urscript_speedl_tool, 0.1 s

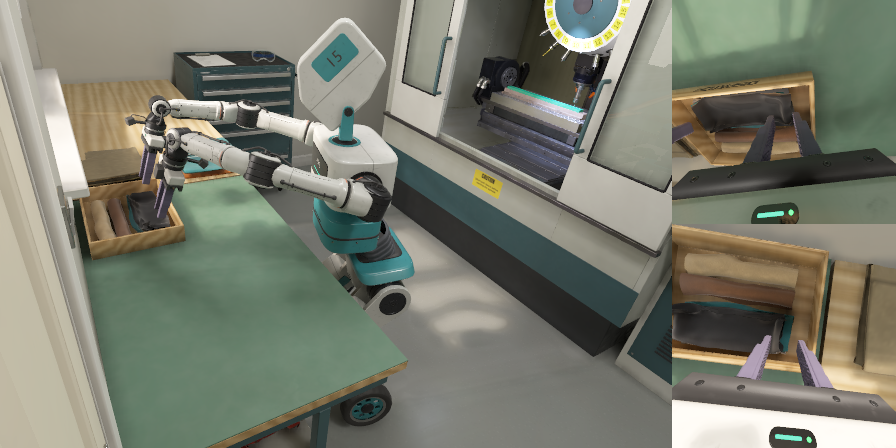R -612 736 1458, -26 96 -15, -50 0 87, 48. L -490 741 1249, -33 95 1, 47 17 -87, 34. Base. Camera 837, 4 51 86, 100 -8 0

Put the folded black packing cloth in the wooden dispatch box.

speedl(in_tool([0.000, 0.002, -0.004, -0.01, 0.04, -0.05]), a=5) # right
rq_move(159) # right
speedl(in_tool([-0.003, -0.003, 0.001, 0.04, 0.02, 0.00]), a=5) # left
rq_move(188) # left
set_base([0.000, 0.000, 0.00])
